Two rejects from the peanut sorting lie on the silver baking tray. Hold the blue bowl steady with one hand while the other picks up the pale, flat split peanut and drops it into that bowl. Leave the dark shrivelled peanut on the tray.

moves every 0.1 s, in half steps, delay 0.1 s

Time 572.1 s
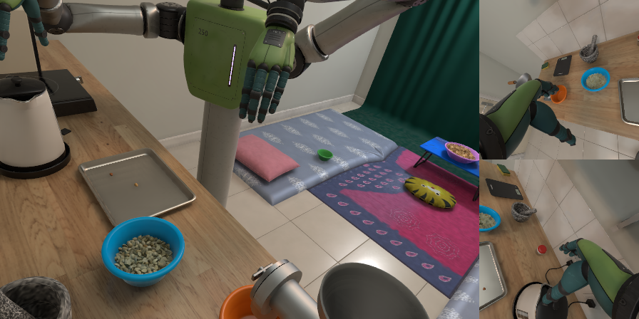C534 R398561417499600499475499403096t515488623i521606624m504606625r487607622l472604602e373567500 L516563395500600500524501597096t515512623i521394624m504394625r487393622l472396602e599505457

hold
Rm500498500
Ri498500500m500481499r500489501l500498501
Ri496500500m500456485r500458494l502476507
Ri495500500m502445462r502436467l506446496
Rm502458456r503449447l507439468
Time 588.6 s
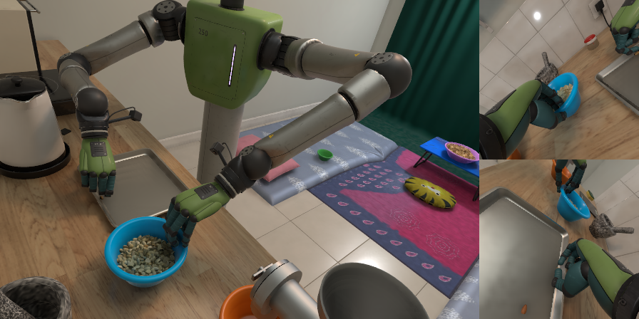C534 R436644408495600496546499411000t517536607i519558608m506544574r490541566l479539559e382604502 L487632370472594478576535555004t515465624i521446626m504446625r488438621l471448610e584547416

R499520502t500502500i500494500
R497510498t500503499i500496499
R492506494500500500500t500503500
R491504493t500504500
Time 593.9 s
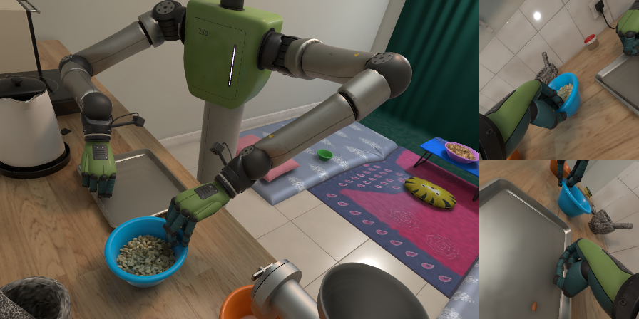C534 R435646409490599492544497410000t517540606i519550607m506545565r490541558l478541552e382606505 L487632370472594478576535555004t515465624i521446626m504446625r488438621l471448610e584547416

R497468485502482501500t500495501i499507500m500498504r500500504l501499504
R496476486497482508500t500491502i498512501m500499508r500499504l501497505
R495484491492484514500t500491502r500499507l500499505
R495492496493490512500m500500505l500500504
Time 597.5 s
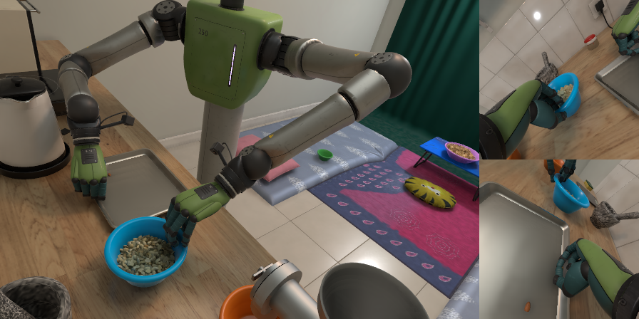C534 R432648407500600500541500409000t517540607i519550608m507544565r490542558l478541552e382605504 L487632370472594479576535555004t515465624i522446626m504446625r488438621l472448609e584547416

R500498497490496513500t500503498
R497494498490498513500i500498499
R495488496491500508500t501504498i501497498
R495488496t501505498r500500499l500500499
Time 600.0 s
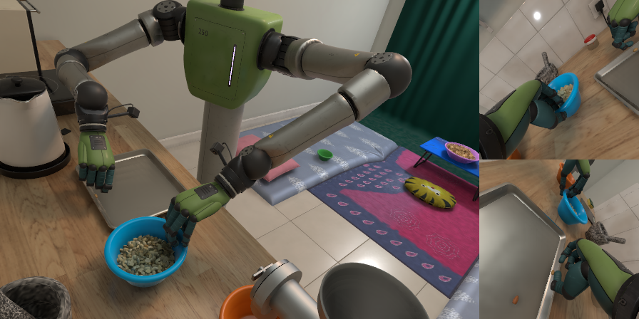C534 R433639407484598487556498417009t517530606i518564608m506543574r490540566l478539560e380601503 L487632370472594479576535555004t515465624i522446626m504446625r488438621l472448609e584547416

R502522507502516491500
R501534508505518491500i500495500
R503538510503516492500i500495500
R503530505t500501500i500495500
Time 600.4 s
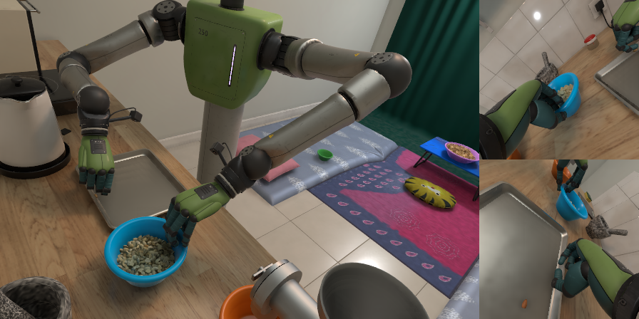C534 R433643408488599490547497412001t517535606i518559608m506543574r490540566l478539560e381604504 L487632370472594479576535555004t515465624i522446626m504446625r488438621l472448609e584547416

R500516500t500502500i501495500
R494506495t500503500i501495499 Li499509496m501502499
R491504493t500503500
R489502491t500503500
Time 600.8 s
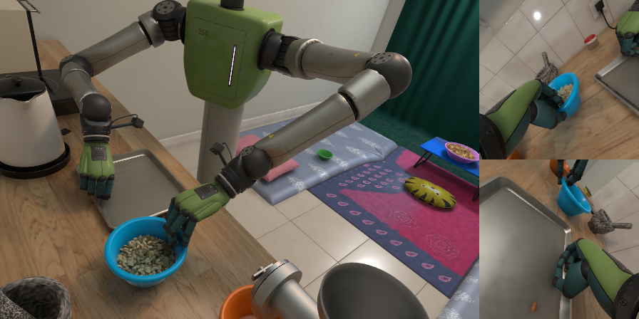C534 R433648408490599491544496410000t517537607i519553608m506543574r490540566l478539560e382607505 L487632370472594479576535555004t515465624i521446625m504446625r488438621l472448609e584547416

R491500493t500504500
R492494494t500504500
R494490495t500500499
R495488496t501502498i501496498m500500499r500500499l501500499
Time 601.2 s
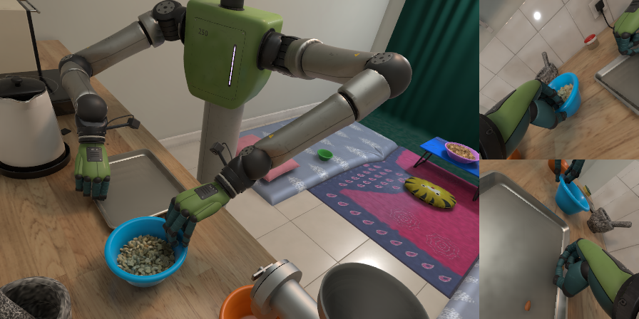C534 R431647407490599491544497410000t517540607i519552608m506543574r490540566l478539560e382606505 L487632369472594478576535555004t515465624i521446625m505446625r488438621l472448609e584547416

R497492498t501505497i501494497m500500497r500500497l501500497
R500500500t501507496i501493496
R502508501m500500497r500500497l501500497
R503514502t501506497m500500497r500500497l501500497
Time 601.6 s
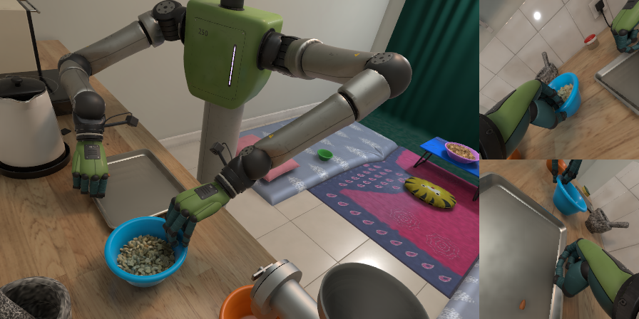C534 R431646406489599491544497410000t517540606i520550607m506543572r490540564l479539557e382605505 L487632369472594478576535555004t515465624i521446625m505446625r488438621l472448609e584547416

R503512502m500500497e499498502
R506506505t500503499i500498499m500500497r500500497l500500498
R509502507t500501499i500499499m500500497r500501497l500501498
R511500509m500501498r500501498l500501499 Lt501490497m500501500
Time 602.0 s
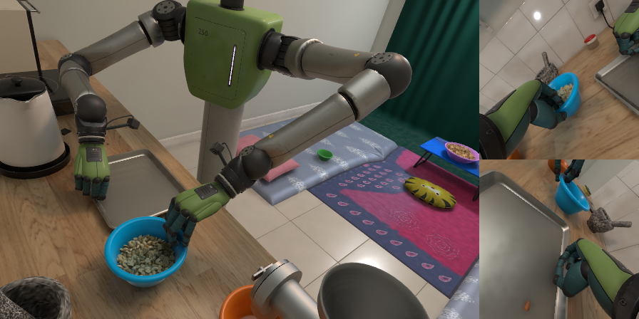C534 R432648407490599491544497410000t517540606i519550607m506543568r490540560l479539554e381605505 L487632369472594478576535555004t515465624i521446625m505446625r488438621l472448609e584547416

R511494509r500501500l500501500
R508482506m500500501l500500501
R503472500500496500500t501501499i501500500r500500501
R498468493503488500500t501497499i500504500m500499503r500500502l500500502
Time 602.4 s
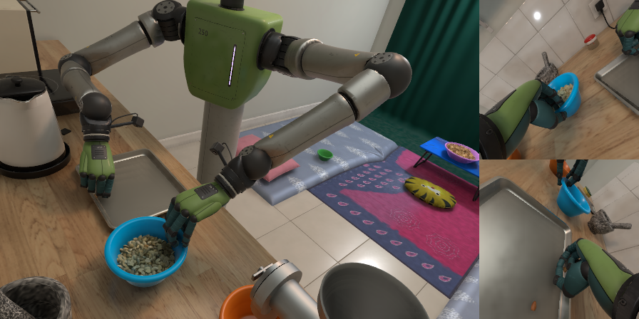C534 R434646409489599491544497410000t517539606i519551607m506544566r490541559l479540554e381605505 L487632370472594478576535555004t516465624i521446625m505446625r488438621l472448609e584547416

R493470489502482501500t500493500i499510500m500498504r500498503l500499504
R492476488495482509500t500491502i498512501m500500506r500498504l500500503
R492486491492486514500t500493501m500501505l500500503
Rr500500502
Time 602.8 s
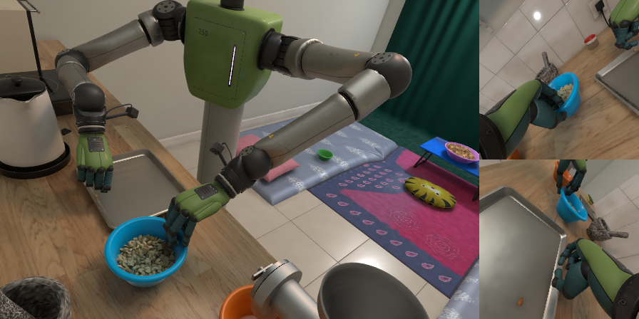C534 R433640407488599489553498415003t517533606i519560607m506542571r490539563l478540557e380601503 L487632370472594478576535555004t516465624i521446625m505446625r488438621l472448609e584547416

R498498499
Rr500501501
Rr500501501l501499501
R498504499500498500500t500504500i500496500r500501502
R498512493500494503500t500505500i500495500
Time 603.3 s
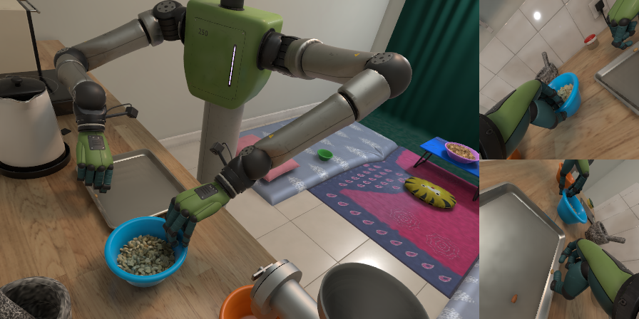C534 R432639406484598487556498417009t518530606i518564608m506544574r490540565l479539559e380601503 L487632370472594478576535555004t516465624i521446625m505446625r488438621l472448609e584547416

R499518489502490501500
R500520487502488501500i501495500
R499520489502490501500i501495500
R499518494t500501500i501495499
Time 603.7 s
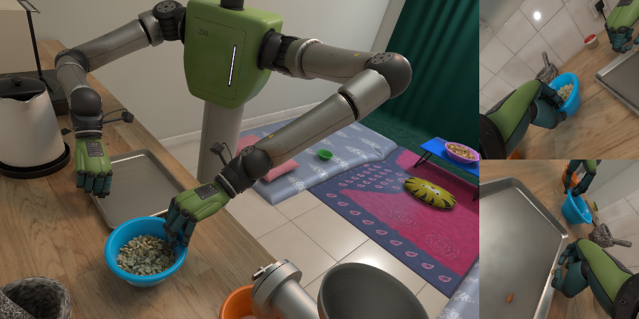C534 R432643404484598486562499421001t518535606i518558609m506544574r490540566l479539560e381601502 L487632370472594478576535555004t516465624i521446625m505446625r488438621l472448609e584547416

R500516497t500502500i500495499
R500514500t500503500i500496499
R500512500t500503500i500497500
R502506501t500503500
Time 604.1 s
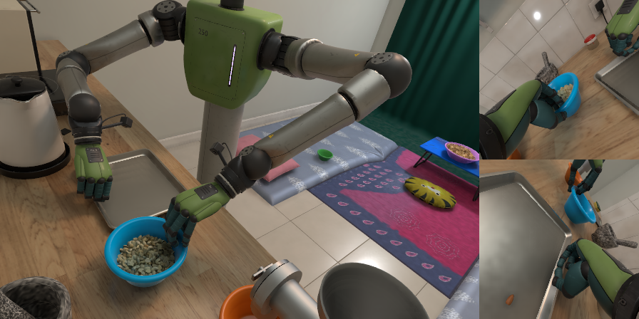C534 R432646404484598487563500422000t518537606i519553608m506544574r490540566l479539560e382602501 L487632370472594478576535555004t516465624i521446625m505446625r488438621l472448609e584547416

R503506502t500503500
R503506502t500503501
R503506505t500504500
R503506505t500499500i500498499
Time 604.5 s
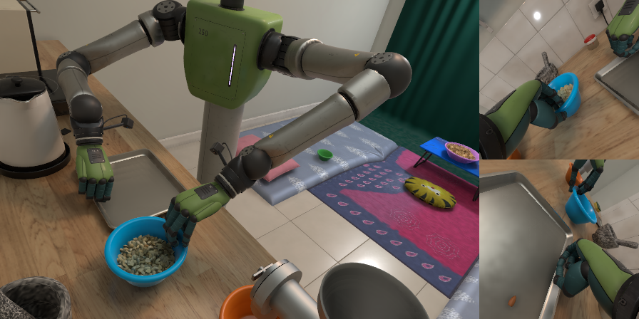C534 R432646404484598486563499422000t517540606i519553608m506544574r490540566l479539560e382603501 L487632370472594478576535555004t516465624i521446625m505446625r488438621l472448609e584547416

R506506505t501502498i501495497m500500499r500500498l500500499
R508504506t501504498i501493496m500500497r500500497l500500497
R509498507t501506497i501493496l501500497 Lt501489497i499508497m500502499l501500500
R509494507t501502499i501497498m500500497r500500497
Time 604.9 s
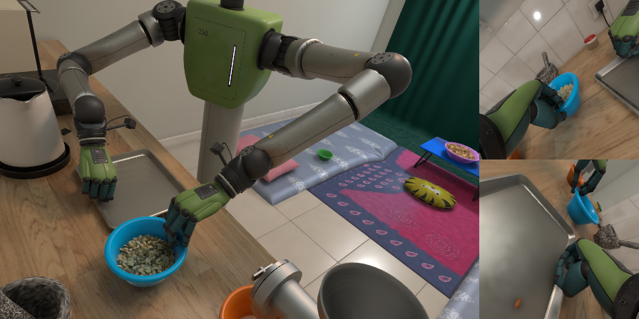C534 R434647405484598487563500422000t517540606i519551608m506544572r490540564l479539558e382604502 L487632370472594479576535555004t516465624i521446625m505446625r488438621l472448609e584547416

R508488506t501501499m500500497r500500497l500500498
R505480504m500500497l500500498
R499474504500502500500t500501499i500499499
R491472505498508499500t500497500i499504500m500500501r500500501l500500501
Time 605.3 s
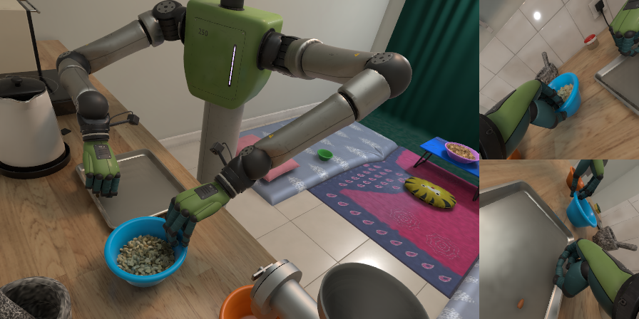C534 R435644407484598486563499422000t518540606i520551607m506544569r491540561l479539555e382603502 L487632370472594478576535555004t516465624i521446625m505446625r488438621l472448609e584547416

R486476504498512499500t500493501i499510501m500500502r500500502l500500503
R488482498497510500500t500491502i498511500m500501504
R491488495496508502500t500493501i499509500m500500502r500500502l500500503
Ri499504500m500500502r500500502
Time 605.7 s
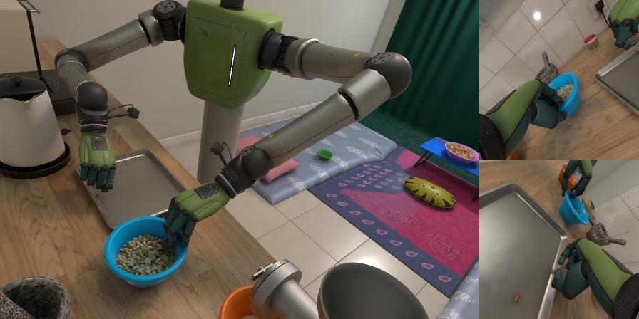C534 R433639407483598486557498418005t517532607i518561608m506544571r491540563l479539558e380601503 L487632370472594479576535555004t516465624i521446625m505446625r488438621l472448609e584547416

R498500499m500500502
Rr499500502
Rm500500502
R500504497500498500500t500505500i501496500
R498512493503494500500i501495500
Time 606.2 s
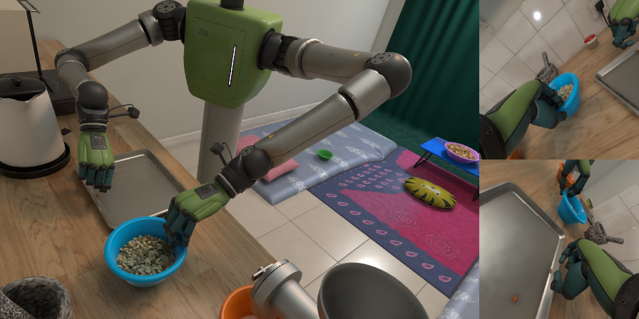C534 R432639407483597485556497417009t518530607i518564608m506544573r490540566l479539559e380601503 L487632370472594479576535555004t516465624i521446625m505446625r488438621l472448609e584547416

R497518490503490500500
R496520489503488500500i500495500
R497522490503490500500i500495500e503496492
R499520494t500501500i500495500
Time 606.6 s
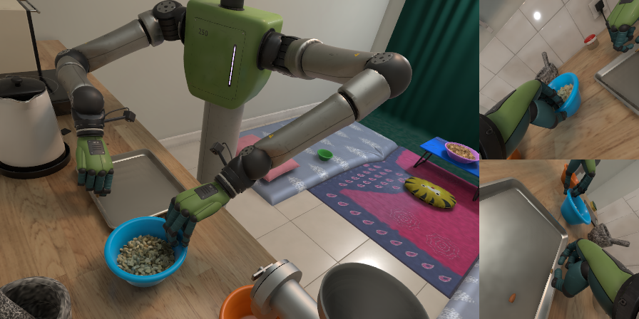C534 R432642405484598486561499421001t518535607i519558608m506544574r490540566l479539559e381602502 L487632370472594478576535555004t516465624i521446625m505446625r488438621l472448609e584547416

R500516497t500502500i501495500
R500512500t500503500
R502510501t500503500
R502506501t500504499
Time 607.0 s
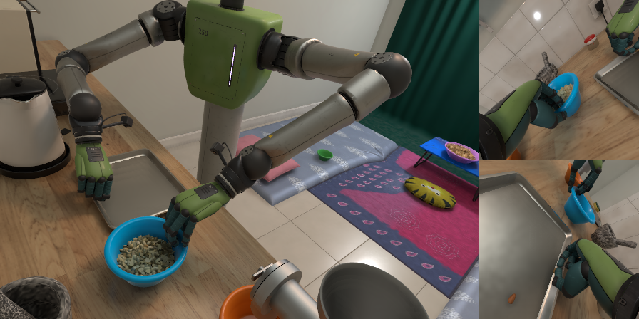C534 R432646404484598486563499422000t518537607i519552608m506544574r490540566l479539559e382602502 L487632370472594478576535555004t516465624i521446625m505446625r488438621l472448609e584547416

R503504502t500505499i500499499
R503504502t500501499i500498499
R503504505t500501499i500496498m500500499r500501499l500500499
R506502505m500500497r500500497l500500498
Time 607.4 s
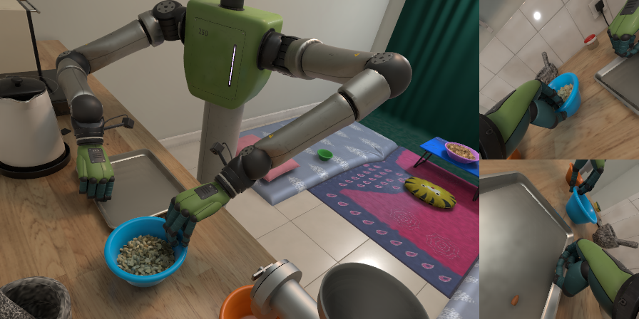C534 R432647405484598486563499422000t517540606i519552608m506544574r490540566l479539559e382603502 L487632370472594479576535555004t516465624i521446625m505446625r488438621l472448609e584547416

R506500505l501500497
R508496506t501502499m500500497r500500497 Lt500490497m500503498
R508492506m500500497r500501498l501501498
R506482505r500501498
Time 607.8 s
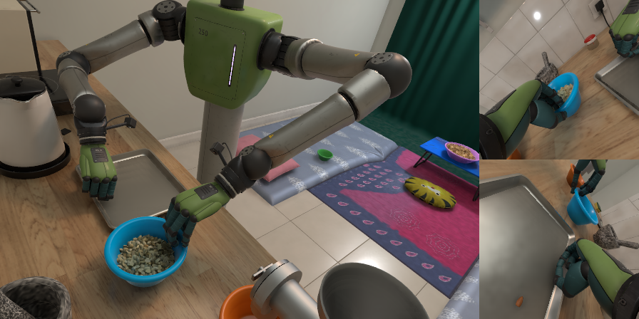C534 R434647406484598486563499422000t517539606i519551608m507544571r490540563l479539557e382603502 L487632370472594479576535555004t516465624i521446625m505446625r488438621l472448609e584547416

R502474504500502500500t500502499i500499499
R495472506499506502500t500498500i500503500m500500501r500500501l500500501
R488474506496510502500t500494501i499510500m500500502r500499503l500499503
R489480501496512502500t500492500i498512500r500500505
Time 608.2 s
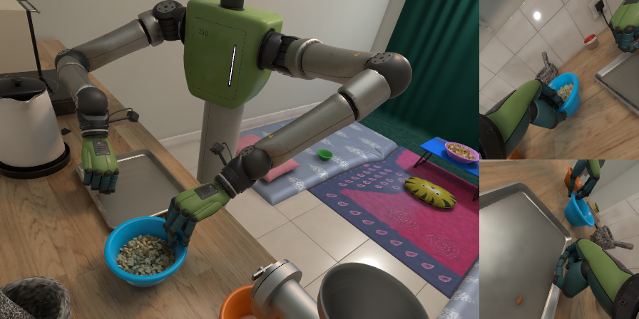C534 R434642407483598486561499421000t517539606i519551608m507544569r490541561l479540556e381601503 L487632370472594479576535555004t516465624i521446625m505446625r488438621l472448609e584547416

R490488497496510502500i499509500m499500502r500500502l500499503
Rm499500502r500500502
Ri500501500m500500502
Rm500500502
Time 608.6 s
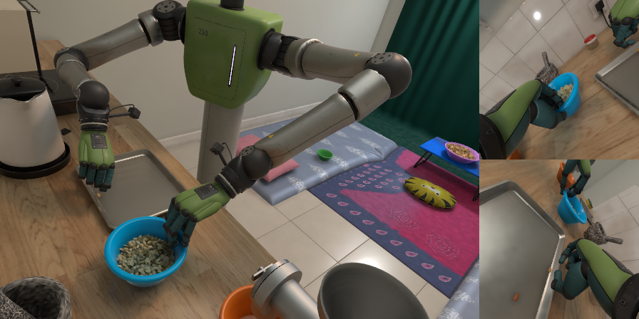C534 R432639407482597484556497417007t517531606i518563608m506544572r490540565l478539559e380601504 L487632370472594479576535555004t516465624i521446625m505446625r488438621l472448609e584547416

hold
R500504497t500498500i499501500
R497508498500498500500i500501500m500500501
R494516498500496503500i500501500
R492526497500494503500
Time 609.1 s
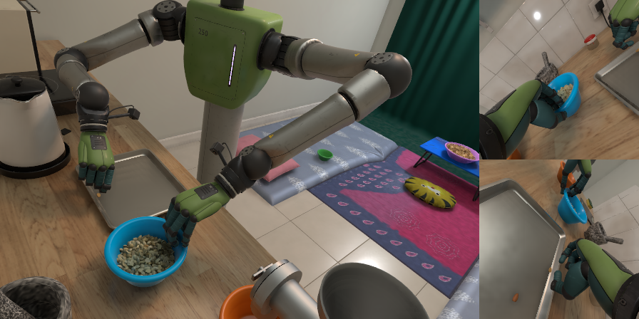C534 R432640407482597484556497417009t517530606i518564608m506544574r490540566l478539560e380601504 L487632370472594479576535555004t516465624i521446625m505446625r488438621l472448609e584547416

R495530496500494503500
R497528498499496502500
R498522499499496502500
R498514499
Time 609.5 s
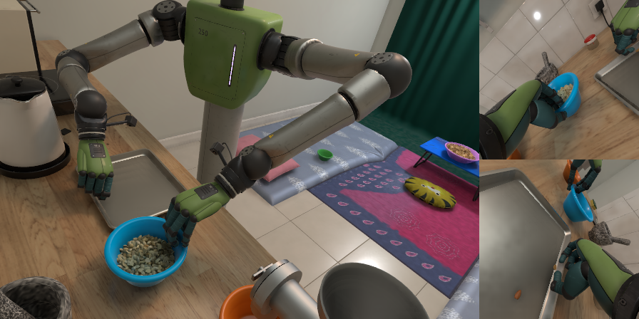C534 R431645406480597484559499420010t517529606i518564608m506544574r490540566l478539560e380603504 L487632370472594479576535555004t516465624i521446625m505446625r488438621l472448609e584547416

R500510500500500500500
Lt499489497m500502499
hold
Rt500501500i500499500
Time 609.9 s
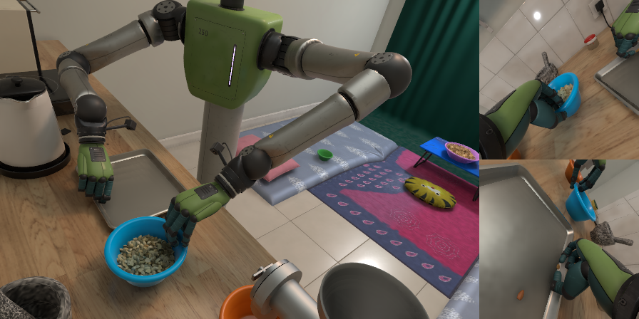C534 R431647406480597483560498420010t517529606i518564607m506544574r490540566l478539560e381604504 L487632370472594479576535555004t515465624i521446625m504446625r488438621l472448609e584547416

Rt500505500i500495500
hold
hold
Rt500502500i500496501
Ri500496501
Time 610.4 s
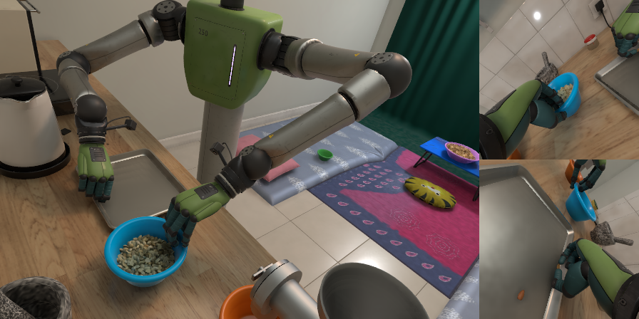C534 R431647406480597483560498420003t517534606i518560607m506544574r490540566l478539560e381604504 L487632370472594479576535555004t515465624i521446625m504446625r488438621l472448609e584547416

Rt500502500i500496501
Rt500499500i500499500
Rt501501498i501498498m500500498r500500498l501501499
Rt501502498i501497498m500500497r500500497l501500497
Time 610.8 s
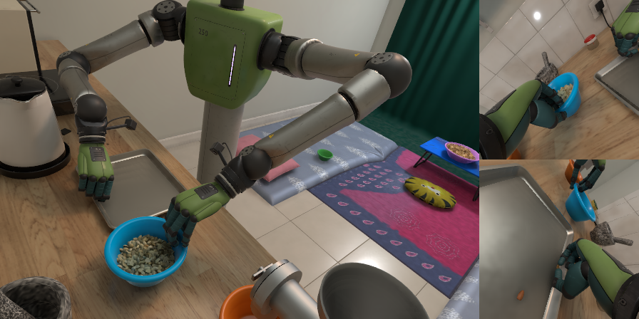C534 R431647406480597483560498420001t517534606i518557608m506544574r490540566l478539560e381604504 L487632370472594479576535555004t515465624i521446625m504446625r488438621l472448609e584547416

Rt501504498i501496498m500500497
R498496499t500503499m500500497r500500497l500500497
R498490499m500500497r500500497
R500482500m500500497l501501498
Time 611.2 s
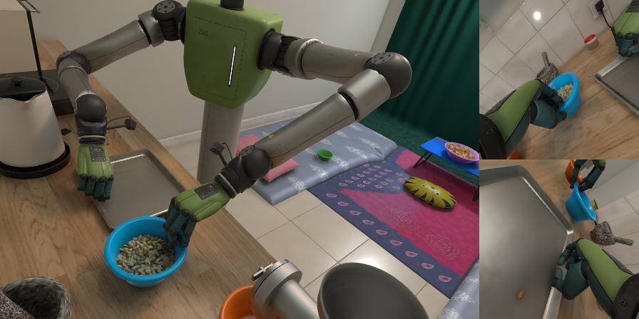C534 R430647406480597483560499420000t518535605i519557608m506544570r490540562l479539556e381604504 L487632370472594479576535555004t515465624i521446625m504446625r488438621l472448609e584547416

R500476500m500500497r500500497l501501498
R501472498
R501472498m500500497r500501498l500501498
R500480500
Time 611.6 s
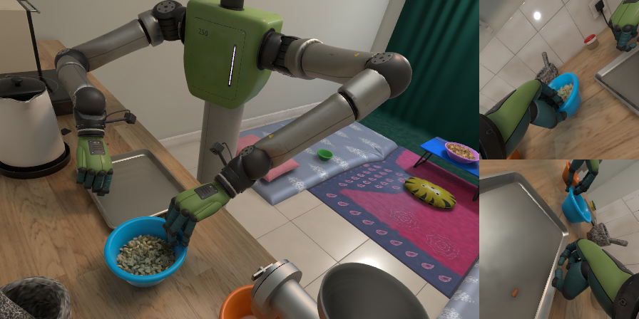C534 R431642406480597483560498420000t518535605i519557608m506544567r490540559l479540554e380602504 L487632370472594479576535555004t515465624i521446625m504446625r488438621l472448609e584547416

hold
Rt500502500m500501499r499501499
hold
R501500498
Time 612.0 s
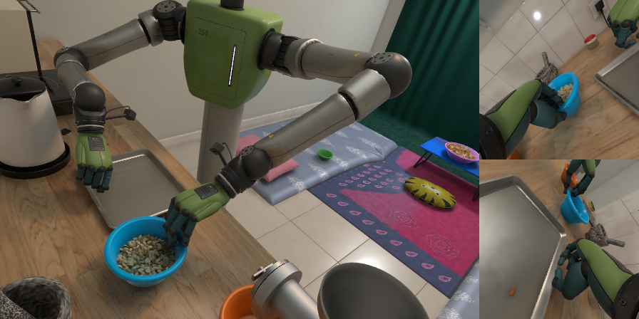C534 R430640406480597483560499420000t518535605i519557608m506544565r490541558l479541553e380601504 L487632370472594479576535555004t515465624i521446625m504446625r488438621l472448609e584547416

R507494491501500498500
R515488481501502496500
R531474461501502493500
R549458442500502490500e536480439
